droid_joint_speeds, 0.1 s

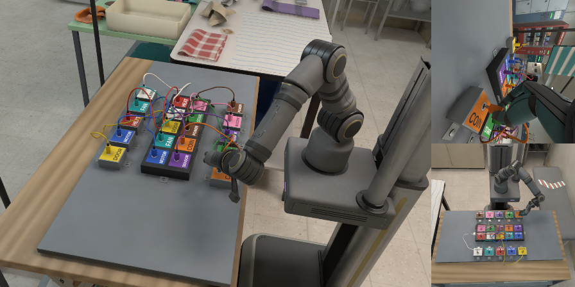R joints -36 28 17 106 122 -86 -99, 382 158 88, -20 -68 -70, 95 -30 3, 1, tips 14 30 104, 13 50 105, 6 38 53. Torso joints 523. Base. Camera 345 915 780, 6 -77 -63, -99 -15 9

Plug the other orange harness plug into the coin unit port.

[0.00, 0.06, -0.01, -0.01, -0.02, 0.03, 0.04, 1.00, 0.000, 0.000, 0.000, 0.000, 0.000, 0.000, 0.000, 0.000, 0.000, 0.000, 0.000, 0.000, 0.00]
